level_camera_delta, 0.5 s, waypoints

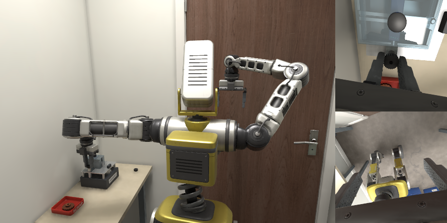R 302 242 1152, 0 100 0, 96 0 -29, 110. L -444 574 1212, 0 100 0, 93 0 -37, 25. Base. Camera 707, -1 23 97, 100 2 0

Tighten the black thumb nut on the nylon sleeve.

R500500500 L500500499499568500476 B500500500
